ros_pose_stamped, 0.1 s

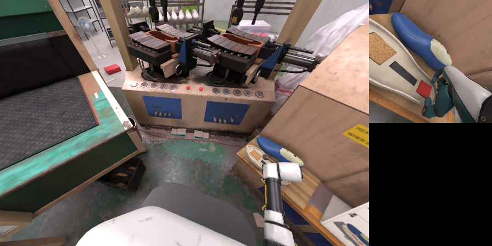R 440 -420 757, -14 -20 -97, 82 -57 0, 26, tips 16 18 107, 17 73 108, 6 45 63, -10 43 56, -22 42 51. Base. Head 19 50. Camera 72 21 1478, 59 21 -78, 33 -94 -1
pose: {position: {x: 0.4400, y: -0.4198, z: 0.7569}, orientation: {x: 0.879, y: 0.462, z: -0.107, w: 0.056}}
gripper: {position: 0.0263}
thumb: {thumb_x: 0.0159, thumb_y: 0.0180, thumb_z: 0.1068}
index: {index_x: 0.0172, index_y: 0.0735, index_z: 0.1077}
middle: {middle_x: 0.0063, middle_y: 0.0453, middle_z: 0.0631}
ring: {ring_x: -0.0100, ring_y: 0.0428, ring_z: 0.0558}
little: {little_x: -0.0219, little_y: 0.0415, little_z: 0.0506}
base: {forward: 0.0000, left: 0.0000, turn_left: 0.000}
head: {pan: 0.336, tilt: 0.871}

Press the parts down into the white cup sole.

pose: {position: {x: 0.4402, y: -0.4196, z: 0.7581}, orientation: {x: 0.879, y: 0.462, z: -0.107, w: 0.056}}
gripper: {position: 0.0251}
thumb: {thumb_x: 0.0159, thumb_y: 0.0191, thumb_z: 0.1067}
index: {index_x: 0.0162, index_y: 0.0745, index_z: 0.1077}
middle: {middle_x: 0.0063, middle_y: 0.0452, middle_z: 0.0694}
ring: {ring_x: -0.0100, ring_y: 0.0412, ring_z: 0.0615}
little: {little_x: -0.0214, little_y: 0.0399, little_z: 0.0554}
base: {forward: 0.0000, left: -0.0002, turn_left: 0.000}
